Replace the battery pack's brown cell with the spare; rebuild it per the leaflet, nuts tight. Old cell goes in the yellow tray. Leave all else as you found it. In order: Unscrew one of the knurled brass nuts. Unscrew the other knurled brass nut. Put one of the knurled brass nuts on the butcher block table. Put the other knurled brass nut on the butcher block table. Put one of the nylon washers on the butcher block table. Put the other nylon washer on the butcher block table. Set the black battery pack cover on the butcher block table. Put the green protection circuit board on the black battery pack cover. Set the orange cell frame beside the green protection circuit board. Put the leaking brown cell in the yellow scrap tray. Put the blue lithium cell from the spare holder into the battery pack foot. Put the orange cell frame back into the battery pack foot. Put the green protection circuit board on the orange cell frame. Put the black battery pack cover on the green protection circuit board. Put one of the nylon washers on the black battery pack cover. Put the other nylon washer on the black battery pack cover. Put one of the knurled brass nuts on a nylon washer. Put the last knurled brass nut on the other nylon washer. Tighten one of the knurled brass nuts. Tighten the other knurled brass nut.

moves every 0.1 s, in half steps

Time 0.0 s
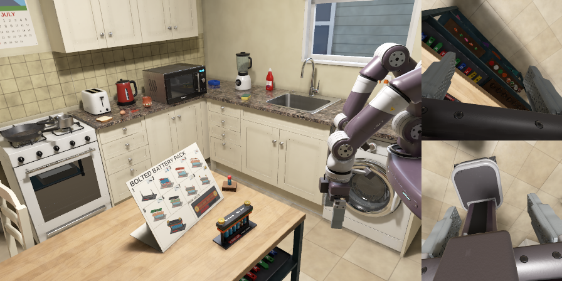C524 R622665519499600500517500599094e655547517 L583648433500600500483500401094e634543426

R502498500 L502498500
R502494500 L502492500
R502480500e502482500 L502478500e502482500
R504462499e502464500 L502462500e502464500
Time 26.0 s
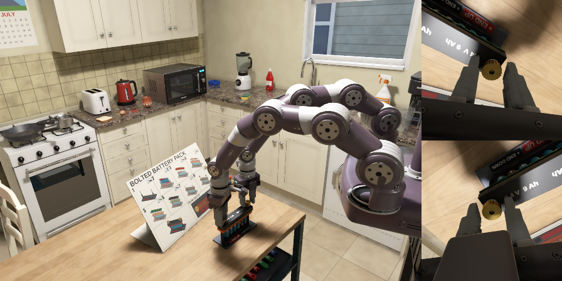C524 R526683503501600500405501467035e575576502 L500683477500600500447500415035e540574454

R504498498502612499500 L503498501500614500500
R503498501501612502500 L502498499500614500500
R503498501503612501500 L503498501500614500500
R503498501502612499500 L504498500500614500500
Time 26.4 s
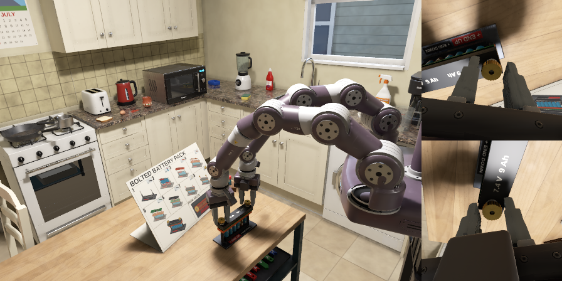C524 R526683503500600501412500547035e575575502 L500683477500600500402500482035e540574454

R503498501500610500500 L504498500500614500500
R503498501500610500500 L502498499500614500500
R503498501502612499500 L502496499500614500500
R502498499502612499500 L502496499500614500500
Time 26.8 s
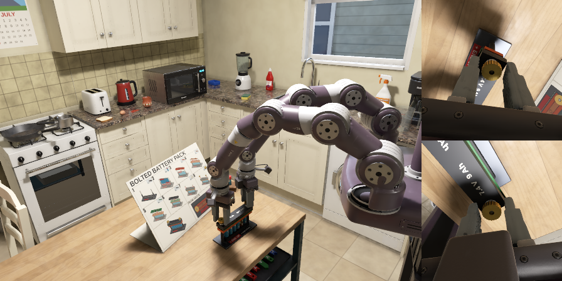C524 R526683503501600500473500596035e575576502 L500683477500600500420500560035e540574454

R504500498503612501500 L503498501500612500500
R503500501503610501500 L503498501502612499500
R503498501501610502500 L503498501502614499500
R503496501500596500485 L502498499501600502486
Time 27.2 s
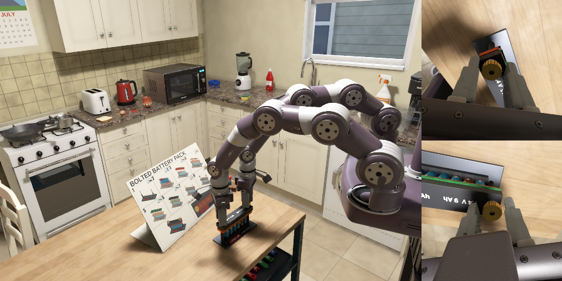C524 R526683503500600500550500587035e575576502 L500683477500600500489500599035e540574454

R503498501500522500500 L503498501501522502500
R503498501498440501500 L503498501500438500500
R503498501498396501500 L503498501500394500500
R503498501498388501500 L503498501500386500494
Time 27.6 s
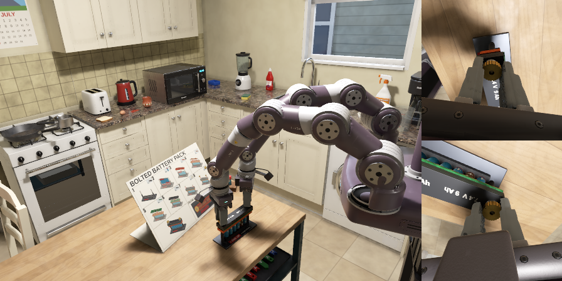C524 R526683503500600500511500599025e575575502 L500683477500600500450500586025e541574454

R503498501500388500494 L503498501500386500500
R503498501500388500500 L503498501500386500500
R503498501497388499500 L503498501498386501500
R503498501497388499500 L503498501498386501500
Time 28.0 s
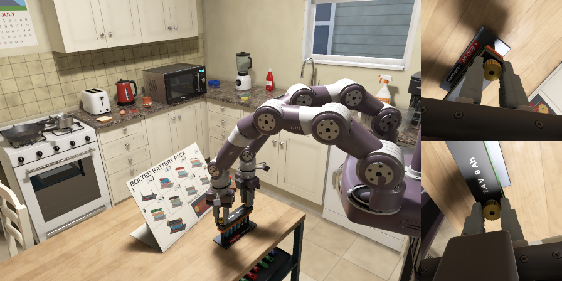C524 R526683503500600500436500576025e575575502 L500683477500600500402500521025e541574454

R503498501498390501500 L503498501500386500500
R504498500498390501500 L503498501500386500500
R503498501498388501500 L503498501500386500500
R503498501499388498500 L503498501500386500500
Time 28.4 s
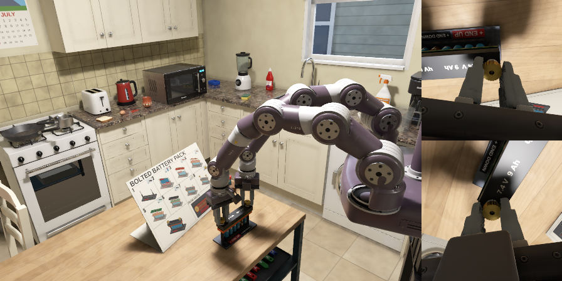C524 R526683503500600500400500506025e575575502 L500683477500600500418500442025e541574454

R503498501500388500500 L503498501500386500500
R503498501498388501500 L503498501500386500500
R503498501497388499500 L503498501500386500500
R503498501498396501500 L503498501500394500500
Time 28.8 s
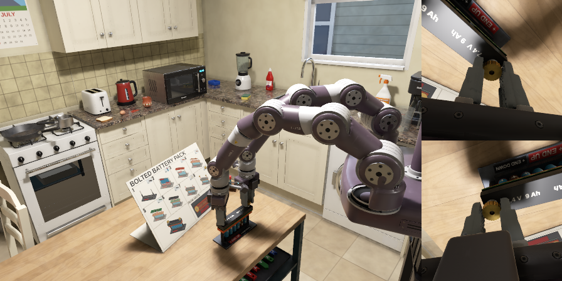C524 R526683503501600500427501432025e575575502 L500683477500600500487500401025e541574454

R503498501498434501500 L503498501500432500500
hold
R503498501500496500500
hold
hold
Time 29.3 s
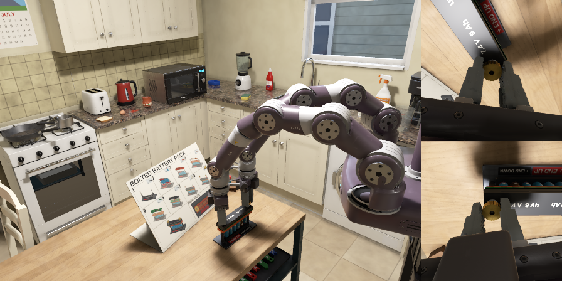C524 R526683503501600500442500419025e575575502 L500683477500600500507500400025e541574454

R503498501500546500510 L502498499500546500510
R503498501501590502500 L502498499500592500500
R502498499503610501500 L503498501501612502500
R504498498502612499500 L503498501501612502500
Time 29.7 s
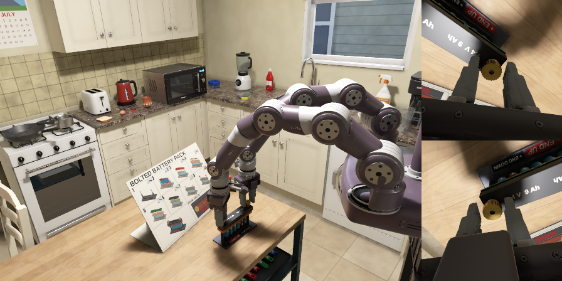C524 R526683503500600500409500458035e575575502 L500683477500600500456500410035e541574454

R502498499502612499500 L503498501500614500500
R503500501502610499500 L502498499500614500500
R503500501500610500500 L503498501500614500500
R503498501501612502500 L503496501500614500500
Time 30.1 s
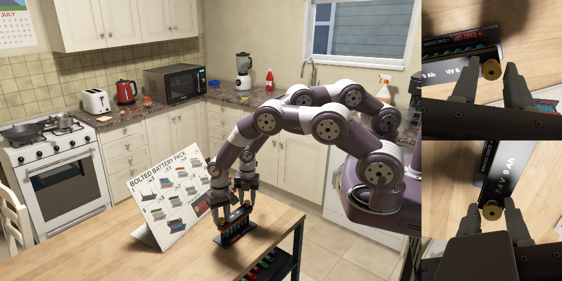C524 R526683503501600500407501537035e575576502 L500683477500600500404500472035e541574454

R503498501503612501500 L503496501500614500500
R504498500502612499500 L502498499500614500500
R502498499500612500500 L502498499501614502500
R502498499500612500500 L502498499501612502500
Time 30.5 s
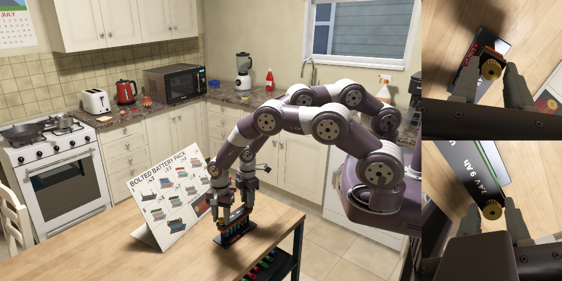C524 R526683503500600500464500593035e575575502 L499683477500600500414500552035e541574454

R503498501502610499500 L503498501500612500500
R503498501502610499500 L503498501500614500500
R503498501503612501500 L503498501500614500500
R503498501501596502485 L504498498500598500486
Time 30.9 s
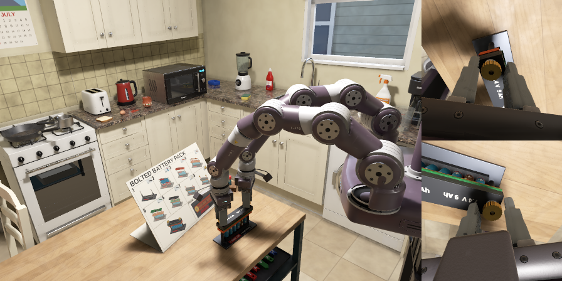C524 R526683503501600500542499591035e575576502 L499683477500600500480500598035e541574454

R504498500500520500500 L504498500500522500500
R503498501498440501500 L503498501500438500500
R503498501498398501500 L503498501500394500500
R503498501498388501500 L503498501501386502500
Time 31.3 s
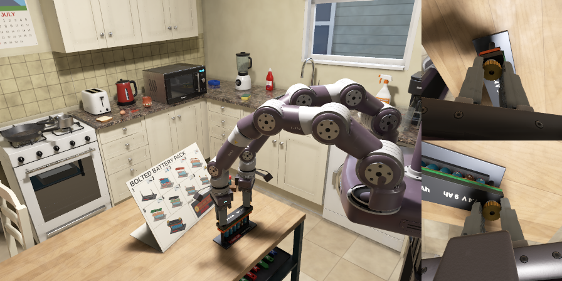C524 R526683503500600500522500598025e575575502 L500683477500600500459500591025e541574454

R503498501500388500494 L503498501498386501495
R503498501500388500500 L503498501500386500500
R503498501497388499500 L503498501500386500500
R503498501497388499500 L503498501500386500500
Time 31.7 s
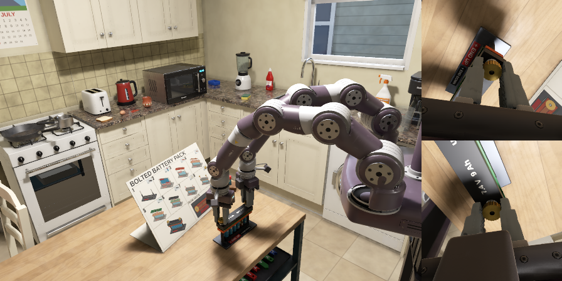C524 R526683503500600500444500583025e575575502 L500683477500600500405500531025e541574454

R503498501498388501500 L503498501500386500500
R504498500498388501500 L503498501500386500500
R503498501500390500500 L503498501500386500500
R503498501499390498500 L503498501500386500500
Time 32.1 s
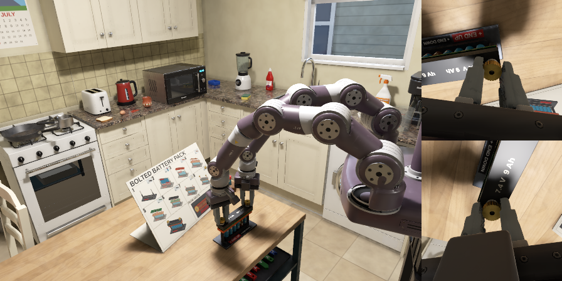C524 R526683503500600500401500516025e575575502 L500683477500600500413500451025e541574454

R503498501497388499500 L503498501500386500500
R503498501498388501500 L503498501500386500500
R503498501498388501500 L503498501500386500500
R503498501500396500500 L503498501500394500500
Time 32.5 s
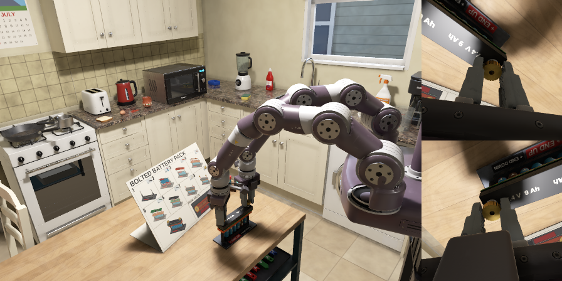C524 R526683503500600500420500439025e575575502 L500683477500600500478500403025e541574454

R503498501500434500500 L503498501500432500500
hold
R503498501500496500500
hold
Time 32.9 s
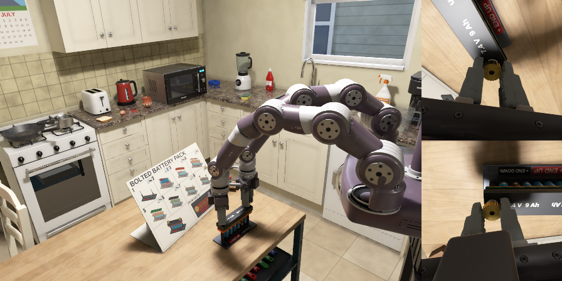C524 R526683503501600501442501419025e575575502 L500683477500600500507501400025e541574454

hold
R503498501500546500510 L503498501500546500510
R503498501500590500500 L503498501500592500500
R502498499501610502500 L502498499500612500500
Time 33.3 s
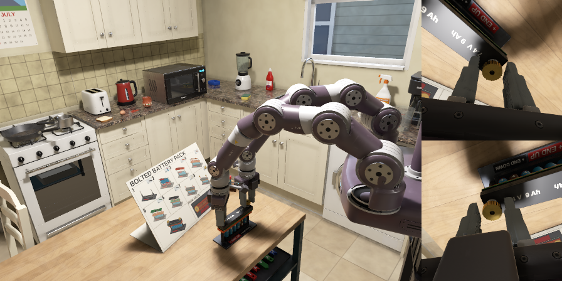C524 R526683503500600500414500449035e575575502 L500683477500600500466500406035e541574454

R504498498503612501500 L502498499500614500500
R504498498502612499500 L502498499500614500500
R503498501500610500500 L503498501500614500500
R503498501500610500500 L503498501500614500500
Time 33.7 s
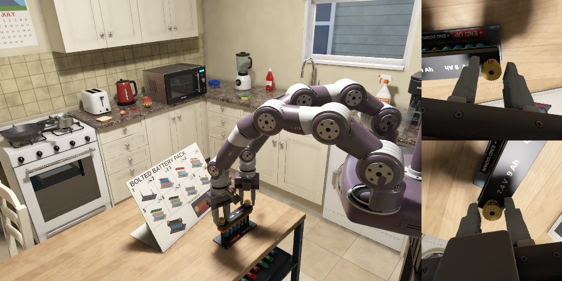C524 R526683503500600500404500528035e575575502 L500683477500600500407500462035e541574454

R503498501502612499500 L503498501500614500500
R503498501502612499500 L503498501500612500500
R503498501503610501500 L502498499500612500500
R503498501503610501500 L502496499501614502500
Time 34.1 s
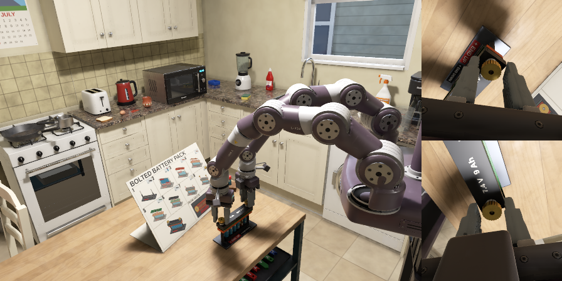C524 R526683503500600501454500589035e575575502 L499683477500600500409500542035e541574454

R502498499500612500500 L504496500501614502500
R502498499500612500500 L504498500500614500500
R503498501500612500500 L503498501500614500500
R503498501502612499500 L500498500500614500500
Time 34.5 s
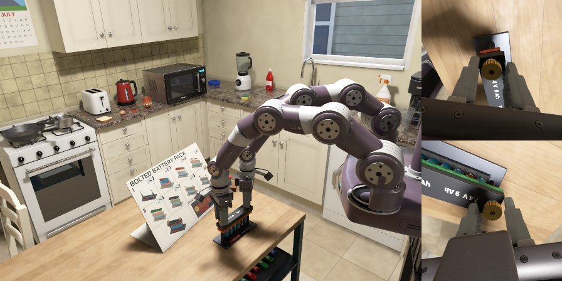C524 R526682503500600500533500594035e575575502 L500683477500600500470500595035e541574454

R503498501502596499486 L502498499500598500486
R504498498501520502500 L503498501500522500500
R504498498498440501500 L503498501500438500500
R504498498498398501500 L503498501500394500500
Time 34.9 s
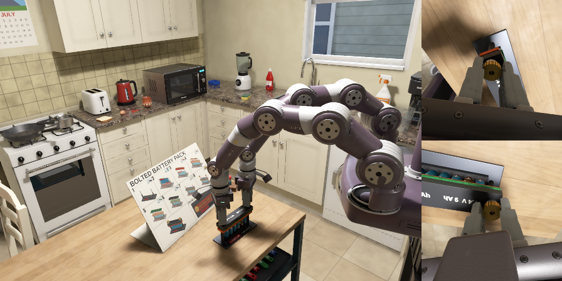C524 R526682503501600500532500595025e575575502 L500683477500600500469500595025e541574454

R503498501498388501494 L503498501501384502500
R503498501498386501500 L503498501500384500494
R503498501497386499500 L503498501500386500500
R503498501497388499500 L503498501500386500500
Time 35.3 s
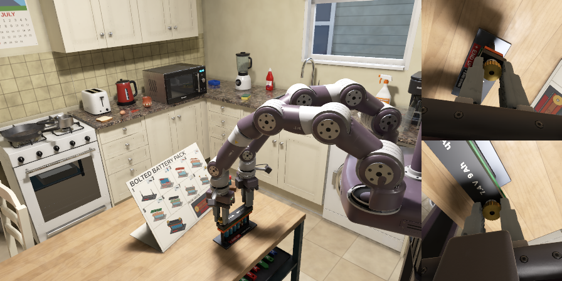C524 R527682503501600500452500588025e575575502 L500683477500600500409500541025e541574453

R503498501498390501500 L503498501498386501500
R503498501498390501500 L503498501500386500500
R503498501498388501500 L503498501500386500500
R503498501500388500500 L501498502500386500500
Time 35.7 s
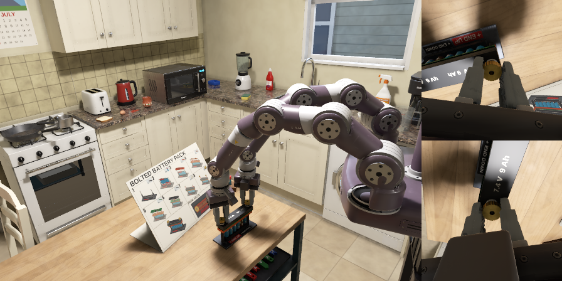C524 R527682503500600500403500526025e575575502 L500683477500600500408500460025e541574454

R503498501500388500500 L501498502500386500500
R503498501498388501500 L501498502500386500500
R503498501497388499500 L503498501500386500500
R503498501499388498500 L503498501500386500500
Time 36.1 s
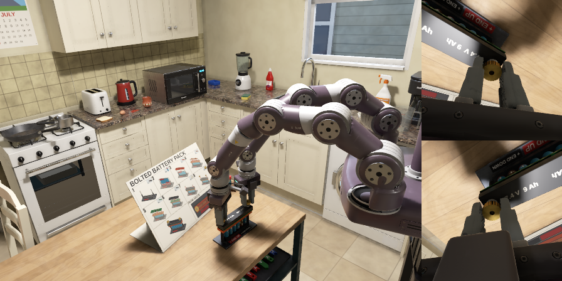C524 R526682503500600500415500448025e575575502 L500683477500600500467500405025e541574454

R503498501500396500500 L502498499500394500500
R503498501500434500500 L502498499500432500500
R503498501500474500500 L502498499498474501500
hold
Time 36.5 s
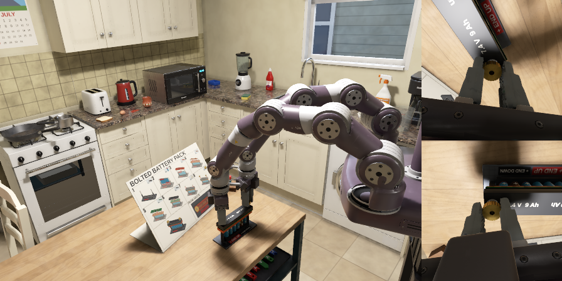C524 R526682503500600500442501419025e575575502 L500683477500600500508500400025e541574454

hold
R503498501500546500510 L502498499500546500510
R503498501500592500500 L502498499500592500500
R503498501502610499500 L502498499500614500500
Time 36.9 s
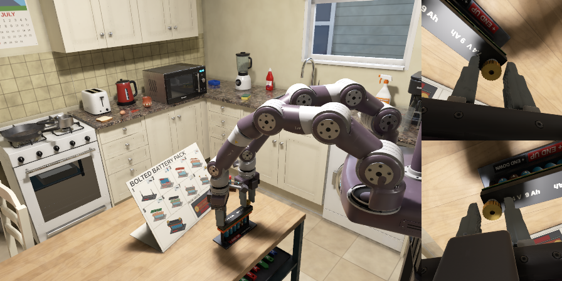C524 R526682503501600500414500450035e575575502 L500683477500600500466500406035e541574454

R502498499503610501500 L503498501500614500500
R502498499503612501500 L503498501500614500500
R504498498500612500500 L503498501500614500500
R503498501500612500500 L503498501500614500500
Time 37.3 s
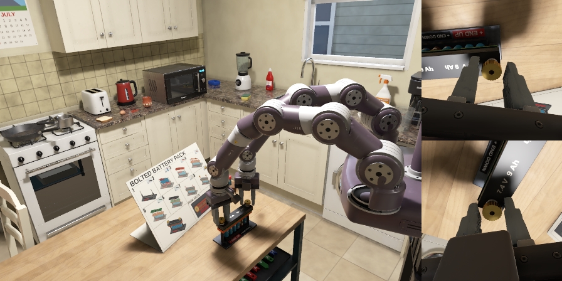C524 R526682502500600500404500528035e575575502 L499683477500600500408500462035e541574454

R503498501502610499500 L503498501500614500500
R503498501502610499500 L504498498501612502500
R502498499503612501500 L504498498501612502500
R503498501503612501500 L502498499500614500500
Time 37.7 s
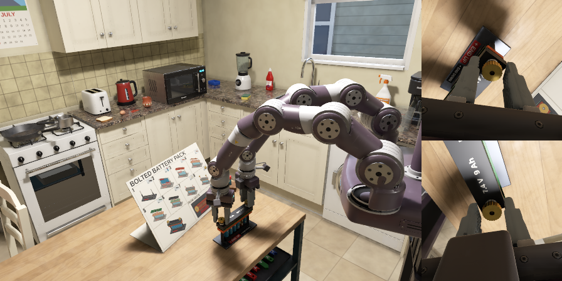C524 R526682502500600501454500589035e575575502 L500683477500600500409500542035e541574454

R504498500500612500500 L503496501500614500500
R503500501500610500500 L503498501500614500500
R503498501500612500500 L503498501500614500500
R502498499502612499500 L503498501500614500500
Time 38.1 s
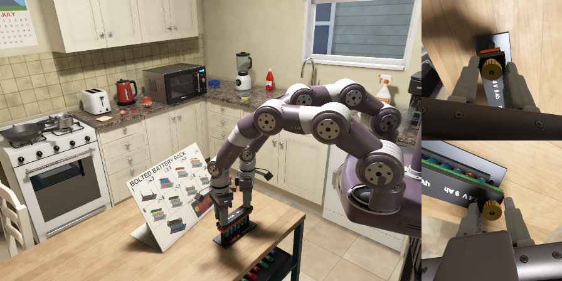C524 R526682503501600500533500594035e575575502 L500683477500600500470500595035e541574454

R502498499503596501486 L503498501500598500486
R502498499501520502500 L502498499500522500500
R503498501498440501500 L502498499500438500500
R503498501497398499500 L502498499501394502500
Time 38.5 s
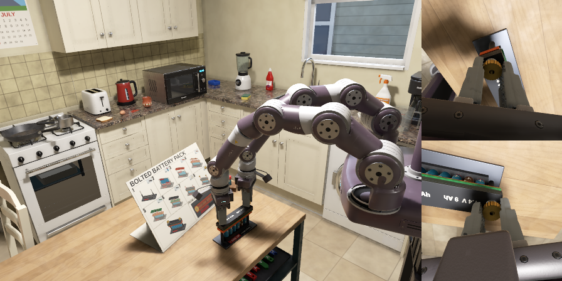C524 R526682503500600500532500595025e575575502 L500683477500600500469500595025e541574454

R503498501498388501495 L502498499501386502495
R503498501498386501500 L502498499500386500500
R503498501498388501500 L502498499500386500500
R503498501499388498500 L502498499500384500500
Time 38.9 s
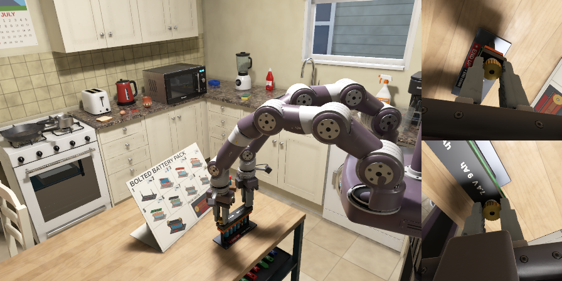C524 R526682503500600500453500588025e575575502 L500683477500600500409500541025e541574454

R503498501500390500500 L502496499500386500500
R503498501498388501500 L502496499500386500500
R503498501498388501500 L504498498498386501500
R503498501500388500500 L504498500498386501500
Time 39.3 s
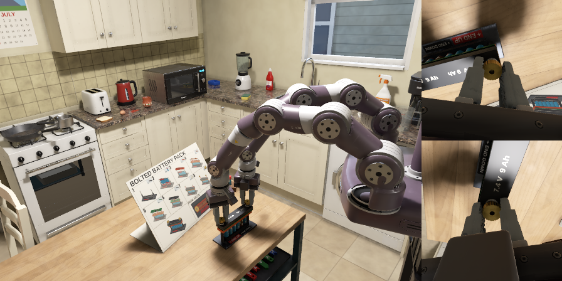C524 R526682503500600500403500526025e575575502 L500683477499600500408499460025e541574454

R503498501500390500500 L504498500500388500500
R503498501498390501500 L502498499500386500500
R503498501498388501500 L502498499500386500500
R503498501498388501500 L504496500500386500500
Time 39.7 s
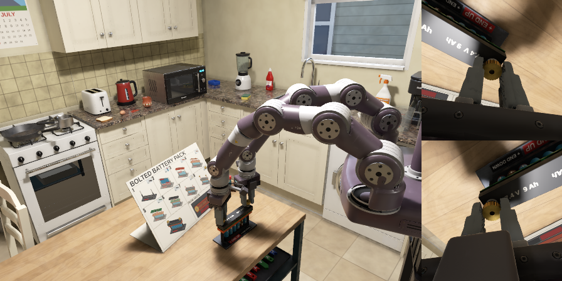C524 R526682503501600500415501448025e575575502 L499683477500600500467500405025e541574454

R503498501498396501500 L504496500500394500500
R503498501500434500500 L503498501500432500500
R503498501500474500500 L503498501500474500500
hold
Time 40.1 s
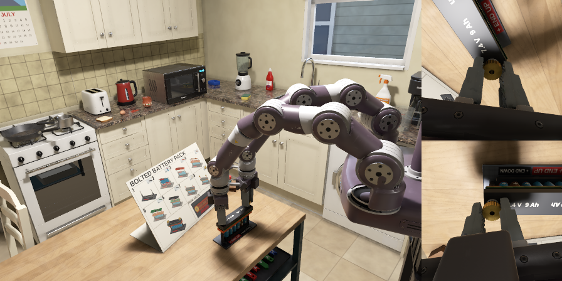C524 R526682503501600500442501419025e575575502 L499683477500600500508500400025e541574454

hold
hold
R503494501 L503494501
R503490501 L503490501
R502486499 L503486501
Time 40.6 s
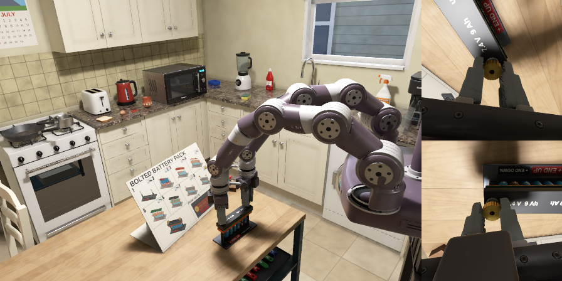C524 R526681503501600500442500419025e575575502 L499682477500600500507500400025e541573454

R502486499 L504486500
R503486501 L504486500
R503488501 L503488501
R503490501 L503490501
